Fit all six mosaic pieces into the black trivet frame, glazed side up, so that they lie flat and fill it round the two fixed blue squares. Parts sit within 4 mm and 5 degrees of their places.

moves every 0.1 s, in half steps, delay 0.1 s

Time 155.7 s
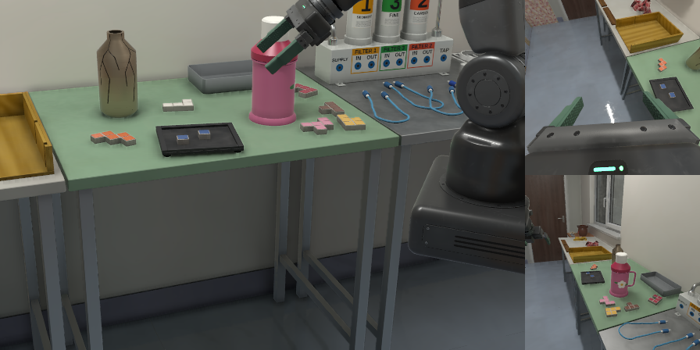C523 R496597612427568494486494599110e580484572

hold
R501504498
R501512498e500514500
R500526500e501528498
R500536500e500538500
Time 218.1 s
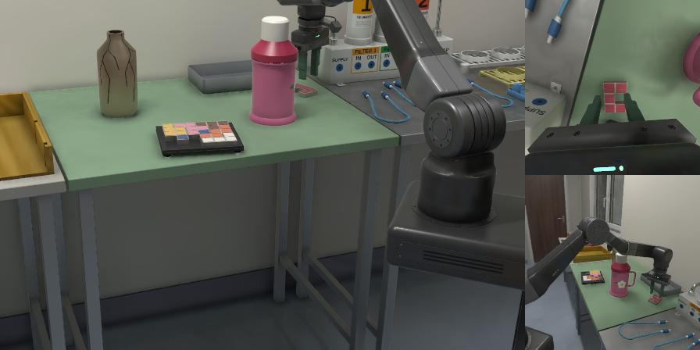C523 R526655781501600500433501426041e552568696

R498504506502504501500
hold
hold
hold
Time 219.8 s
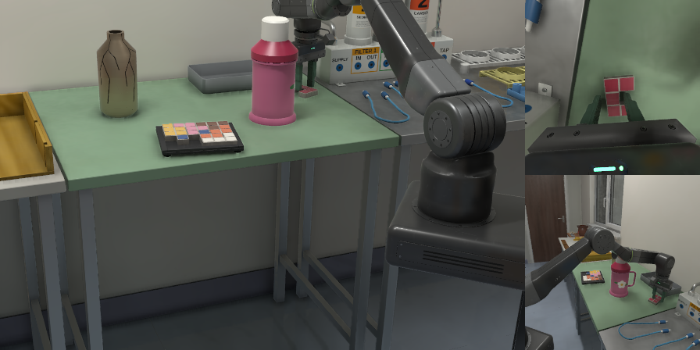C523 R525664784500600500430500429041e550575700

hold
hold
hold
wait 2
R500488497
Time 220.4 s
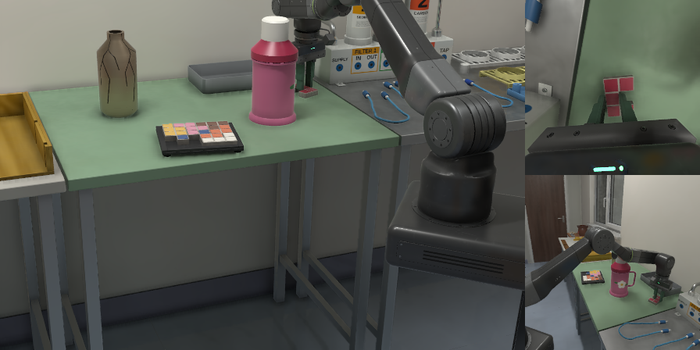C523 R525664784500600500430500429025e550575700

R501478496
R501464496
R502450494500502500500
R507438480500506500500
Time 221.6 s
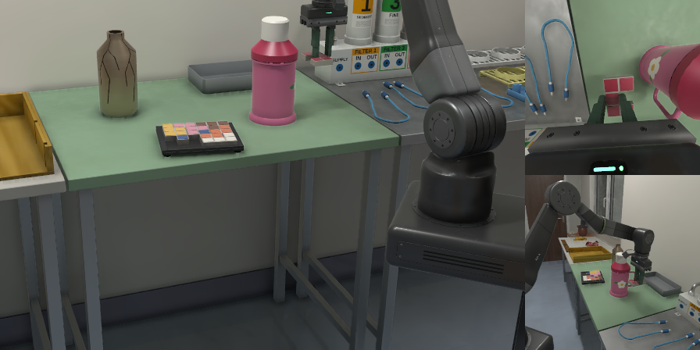C523 R534630745500600501406500466025e565536664

R512482395498538499500
R506492399498536499500
R500496403500536500500
R493498408500536500500
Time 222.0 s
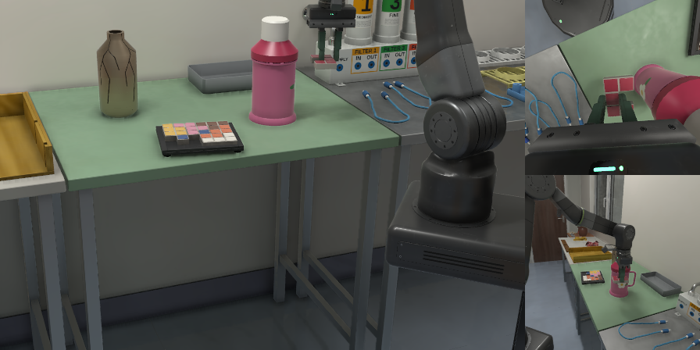C523 R536628723500600500400500494025e571527648

R486498410499536502500
R478498417499536502500
R471498422500536500500
R462498427500538500500
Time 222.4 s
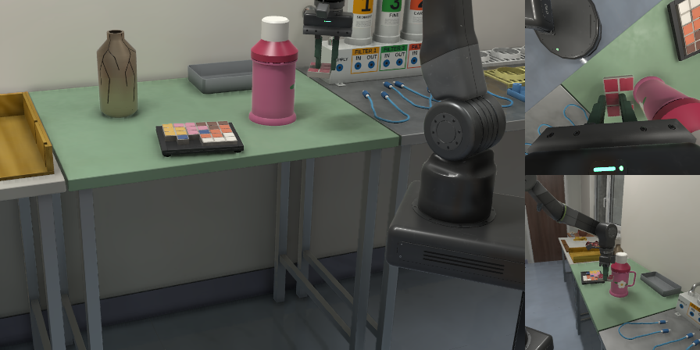C523 R532628706500600500402500518025e574524639

R455498432499538502500
R446498437499536502500
R439498442500536500500
R433500447500536500500
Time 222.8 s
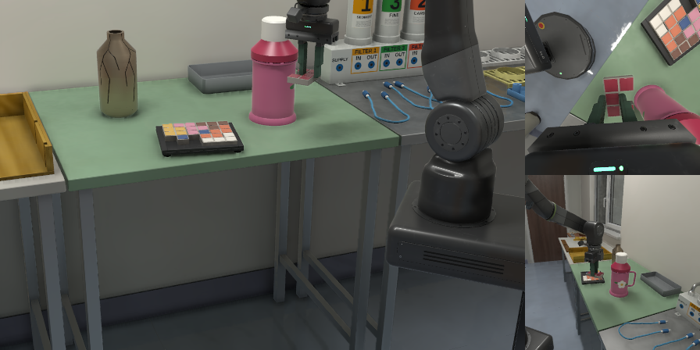C523 R521628692500600500411500546025e574523632

R426506451499536502500
R418518455499538502500
R412528458499538502500
R406538463500536500500
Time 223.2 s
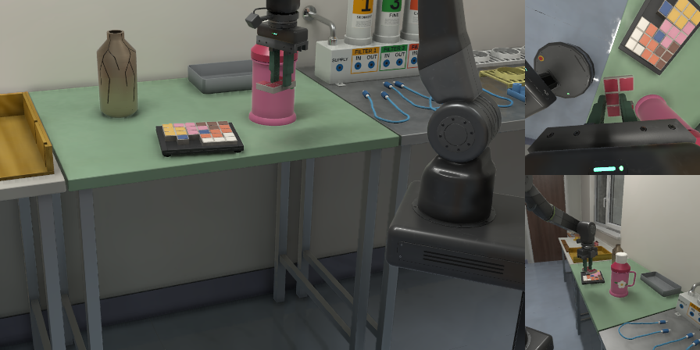C523 R504631681501600500428500569025e567525631

R400544467500536500500
R396548468499536502500
R392552473500536503500
R390552476500536503500
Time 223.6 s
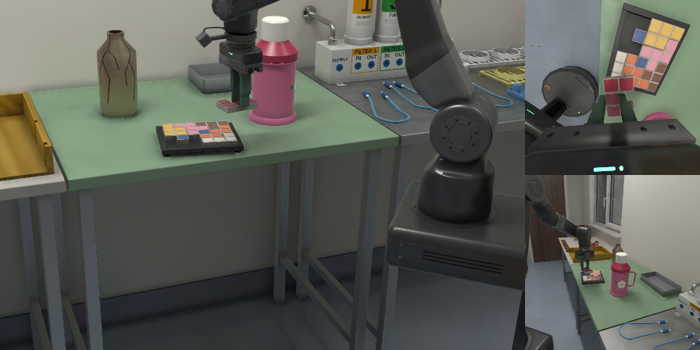C523 R481641674501600499449501586025e549531633

R390550476500536503500
R404544480502532501500
R423536486500524500500
R452524492499516502500
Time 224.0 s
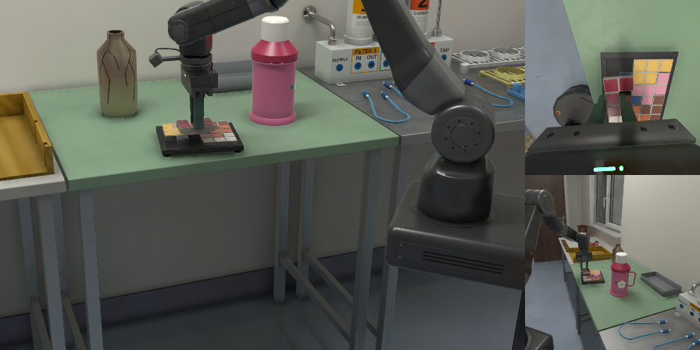C523 R458653669501600500473500596025e530543634

R478516498
R494506501502502501500
hold
hold
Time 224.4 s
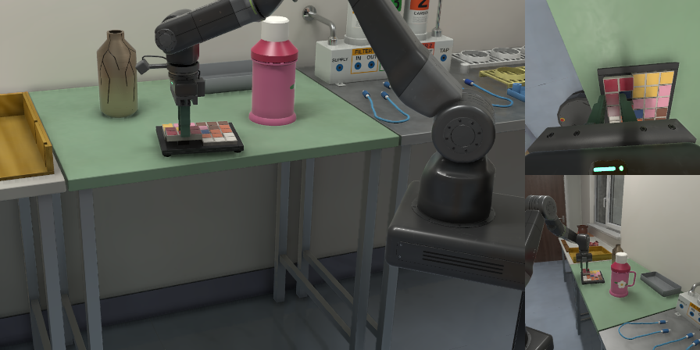C523 R453656668500600500478500598025e524548634

hold
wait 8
R503502500
R503504500
R503504500
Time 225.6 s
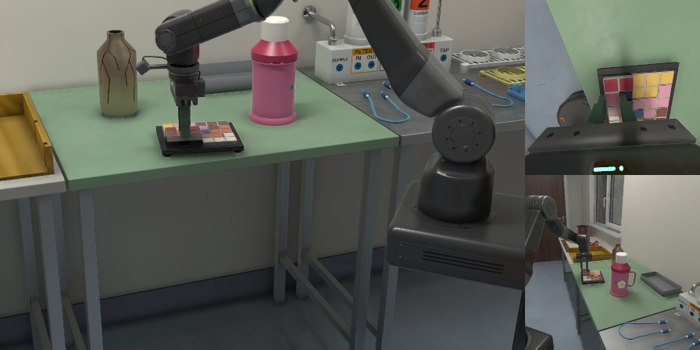C523 R453656668500600500478500597025e524548634

R501504498
R501504498
R501506498
R503508500
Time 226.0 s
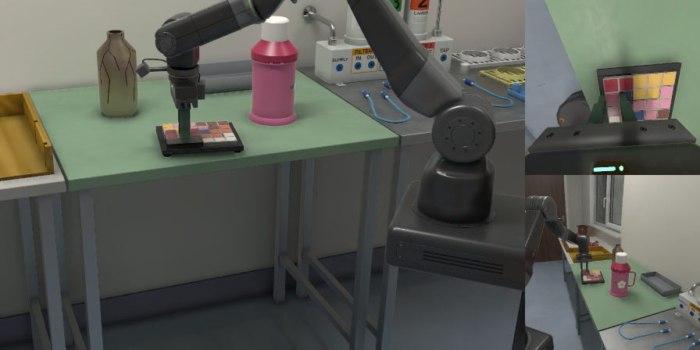C523 R453658668500600500478500597025e523548634

R502508501
R502508501
R503506500
hold
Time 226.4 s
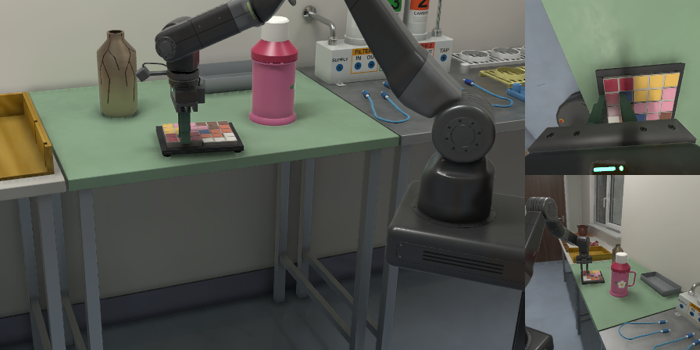C523 R453660668500600500478500597025e522549634

R501498498500502500500
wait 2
R503500500500500500510
R503500500500500500507
hold
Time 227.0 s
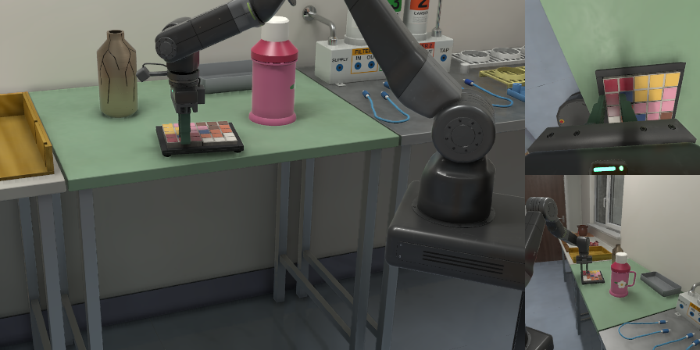C523 R453660668500600500479500598025e522549634

hold
hold
hold
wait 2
R500494500
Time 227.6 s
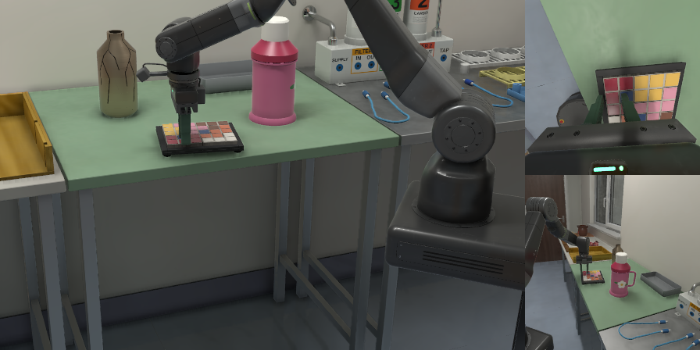C523 R453660668500600500479500598031e522549634

R502486501500500500540
R503472500500498503540
R506462502502498507540
R512450507507496514540
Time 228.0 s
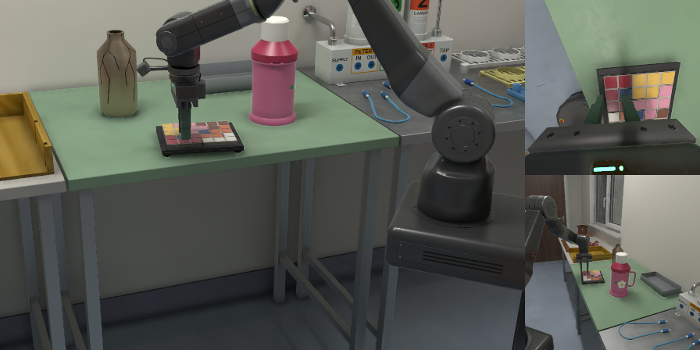C523 R453656668499600500478499598032e524548634

R518438513512494520540
R523428516517492530540
R525426520519490534540
R526434519518490531540
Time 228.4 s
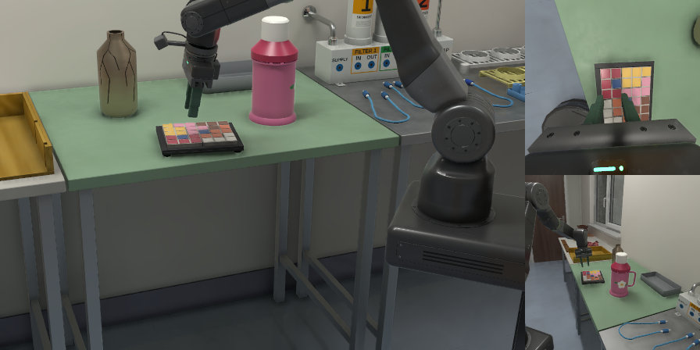C523 R457642672480598510474485595032e537538631

R521448515515492526540
R512468510510496516529
R506484505505498507500
hold
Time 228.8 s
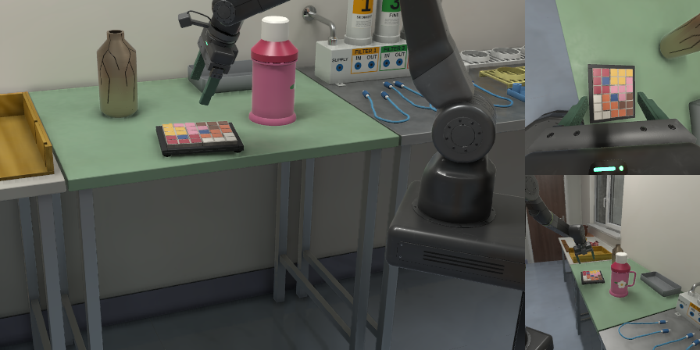C523 R461633675464592518473472592090e551530628

R503498500502500501500
hold
hold
hold
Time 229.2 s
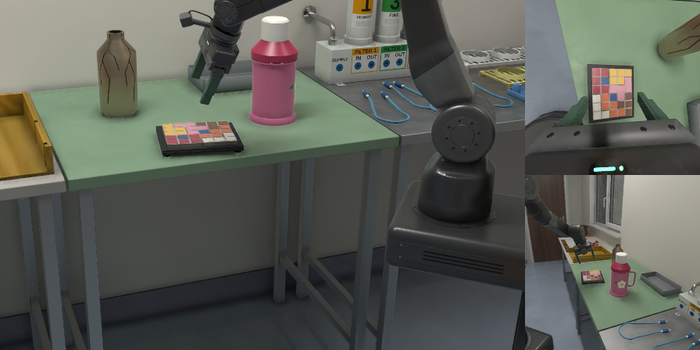C523 R461632675464591519473471592090e552529628

hold
hold
hold
hold
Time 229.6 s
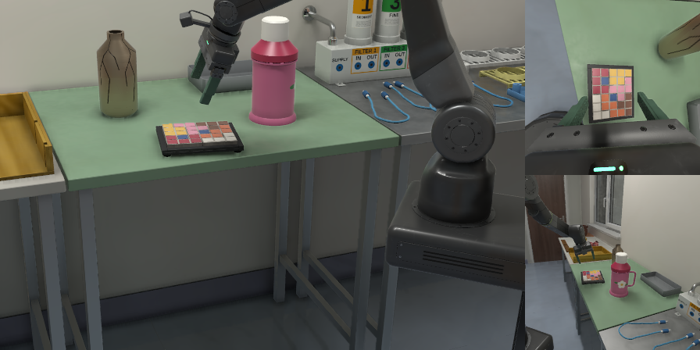C523 R461632675464591519473471592090e552529628

hold
hold
hold
hold
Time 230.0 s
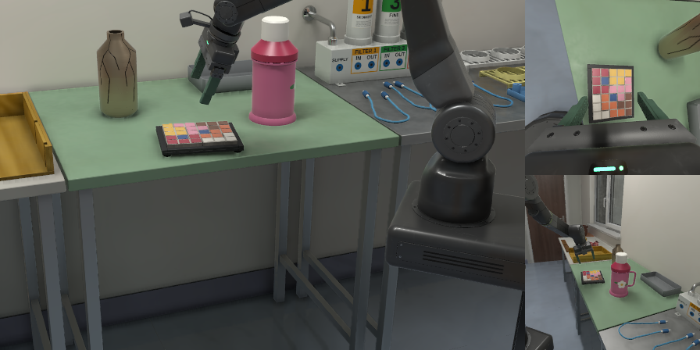C523 R461632675464591519473471592090e552529628

done
